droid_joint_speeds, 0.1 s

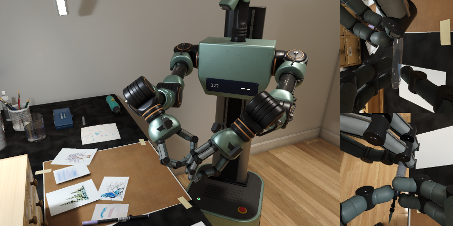R joints 69 -7 47 38 -95 63, 722 -9 141, 20 68 -71, 73 -58 -35, 1, tips 0 -11 130, 12 4 129, -12 9 131. L joints 67 -8 52 31 -87 -37, 756 21 139, 38 -61 -70, -47 52 -71, 8, tips 0 13 147, 12 -12 148, -12 -12 148. Torso joints 471. Camera 1315 173 568, -85 -33 -41, -37 93 0

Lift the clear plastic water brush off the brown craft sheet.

[0.00, 0.00, 0.00, 0.00, 0.00, 0.00, 1.00, 0.000, 0.000, 0.000, 0.000, 0.000, 0.000, 0.000, 0.000, 0.000, 0.00, 0.00, 0.00, 0.00, 0.00, 0.00, 1.00, 0.000, -0.030, -0.023, 0.000, 0.008, -0.018, 0.000, 0.017, -0.019, 0.000]
